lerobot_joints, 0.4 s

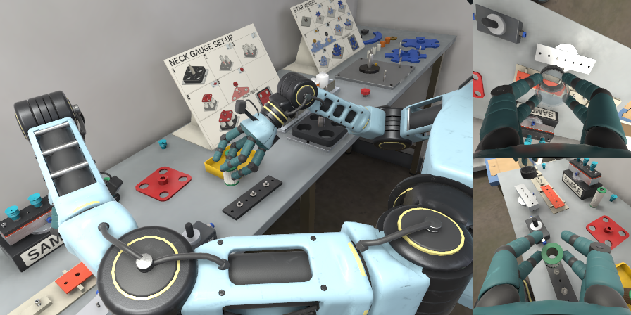R joints 47 17 -44 108 -124 71 -93, 503 82 147, 34 73 -59, 91 -42 0, 25, tips 19 -21 131, 19 21 131, -19 23 131, -19 -22 131. L joints 95 52 -78 69 -93 106 128, 551 377 165, 0 0 -100, -35 94 0, 27, tips 20 22 130, 19 -22 130, -19 -24 130, -19 25 130. Torso joints 646. Base. Camera 28 540 608, 58 -60 -56, -76 -65 -9
{"right_j1.pos": 47.3, "right_j2.pos": 17.0, "right_j3.pos": -43.9, "right_j4.pos": 108.0, "right_j5.pos": -124.5, "right_j6.pos": 71.0, "right_j7.pos": -92.9, "right_grip.pos": 23, "right_thumb_x.pos": 18.6, "right_thumb_y.pos": -21.0, "right_thumb_z.pos": 131.1, "right_index_x.pos": 18.6, "right_index_y.pos": 20.5, "right_index_z.pos": 130.9, "right_middle_x.pos": -18.6, "right_middle_y.pos": 22.5, "right_middle_z.pos": 131.1, "right_ring_x.pos": -18.6, "right_ring_y.pos": -22.2, "right_ring_z.pos": 131.1, "left_j1.pos": 94.8, "left_j2.pos": 52.0, "left_j3.pos": -77.9, "left_j4.pos": 69.1, "left_j5.pos": -93.2, "left_j6.pos": 105.9, "left_j7.pos": 127.6, "left_grip.pos": 24, "left_thumb_x.pos": 19.6, "left_thumb_y.pos": 21.9, "left_thumb_z.pos": 129.8, "left_index_x.pos": 18.6, "left_index_y.pos": -21.5, "left_index_z.pos": 130.0, "left_middle_x.pos": -18.6, "left_middle_y.pos": -24.0, "left_middle_z.pos": 129.7, "left_ring_x.pos": -18.6, "left_ring_y.pos": 25.1, "left_ring_z.pos": 129.8, "t1.pos": 645.5, "forward.pos": 0.0, "left.pos": 0.0, "turn_left.pos": 0.0}

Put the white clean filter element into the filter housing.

{"right_j1.pos": 55.3, "right_j2.pos": -0.7, "right_j3.pos": -50.5, "right_j4.pos": 86.1, "right_j5.pos": -123.0, "right_j6.pos": 65.5, "right_j7.pos": -101.9, "right_grip.pos": 23, "right_thumb_x.pos": 18.6, "right_thumb_y.pos": -21.2, "right_thumb_z.pos": 131.2, "right_index_x.pos": 18.6, "right_index_y.pos": 21.5, "right_index_z.pos": 130.8, "right_middle_x.pos": -18.6, "right_middle_y.pos": 13.2, "right_middle_z.pos": 129.0, "right_ring_x.pos": -18.6, "right_ring_y.pos": -12.2, "right_ring_z.pos": 128.0, "left_j1.pos": 94.8, "left_j2.pos": 52.0, "left_j3.pos": -77.9, "left_j4.pos": 69.2, "left_j5.pos": -93.1, "left_j6.pos": 105.9, "left_j7.pos": 127.6, "left_grip.pos": 10, "left_thumb_x.pos": 17.7, "left_thumb_y.pos": 4.2, "left_thumb_z.pos": 123.7, "left_index_x.pos": 25.6, "left_index_y.pos": 8.5, "left_index_z.pos": 116.0, "left_middle_x.pos": -12.6, "left_middle_y.pos": 11.0, "left_middle_z.pos": 110.7, "left_ring_x.pos": -12.6, "left_ring_y.pos": -11.9, "left_ring_z.pos": 109.8, "t1.pos": 645.7, "forward.pos": -0.1, "left.pos": -0.1, "turn_left.pos": 0.0}
